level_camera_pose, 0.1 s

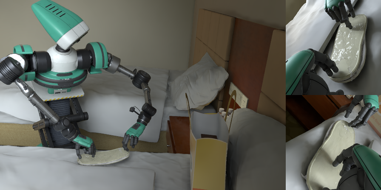R -243 790 1255, 4 100 1, 97 -4 25, 31, tips 15 16 124, 14 81 125, 6 43 74, -10 40 66, -21 39 59. L -27 767 1322, -7 99 -8, 64 11 76, 36, tips 15 -21 124, 24 -73 125, 6 -73 125, -10 -40 66, -21 -39 60. Camera 819, 2 34 94, 100 -5 0
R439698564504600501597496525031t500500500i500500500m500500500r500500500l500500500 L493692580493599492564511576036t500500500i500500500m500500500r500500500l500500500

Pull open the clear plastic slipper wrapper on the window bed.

R438698563503600501597496525026t500504500i501499500r500500499l501500499 Lm500501500
